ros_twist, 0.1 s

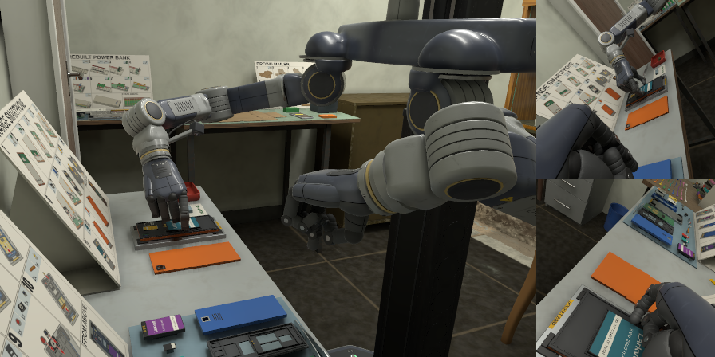R 467 -58 19, -16 1 -99, -3 100 1, 30, tips 17 17 108, 16 77 109, 6 45 63, -10 43 57, -22 42 52. L 367 314 139, 12 -32 -94, -33 88 -34, 0, tips 21 -44 80, 17 -48 124, 6 -44 75, -10 -40 66, -22 -39 60. Base. Camera 611 757 380, -36 -88 -30, -93 36 3

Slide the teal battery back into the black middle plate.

right_twist: {linear: {x: -0.002, y: 0.000, z: -0.004}, angular: {x: 0.00, y: 0.00, z: 0.00}}
right_gripper: {position: 0.015}
right_thumb: {thumb_x: 0.000, thumb_y: 0.000, thumb_z: 0.000}
right_index: {index_x: 0.000, index_y: 0.000, index_z: 0.000}
right_middle: {middle_x: 0.000, middle_y: 0.000, middle_z: 0.000}
right_ring: {ring_x: 0.000, ring_y: 0.000, ring_z: 0.000}
right_little: {little_x: 0.007, little_y: 0.000, little_z: -0.010}
left_twist: {linear: {x: 0.000, y: 0.000, z: 0.000}, angular: {x: 0.00, y: 0.00, z: 0.00}}
left_gripper: {position: 0.000}
left_thumb: {thumb_x: 0.000, thumb_y: 0.000, thumb_z: 0.000}
left_index: {index_x: 0.000, index_y: 0.000, index_z: 0.000}
left_middle: {middle_x: 0.000, middle_y: 0.000, middle_z: 0.000}
left_ring: {ring_x: 0.000, ring_y: 0.000, ring_z: 0.000}
left_little: {little_x: 0.000, little_y: 0.000, little_z: 0.000}
cmd_vel: {linear: {x: 0.000, y: 0.000}, angular: {z: 0.00}}
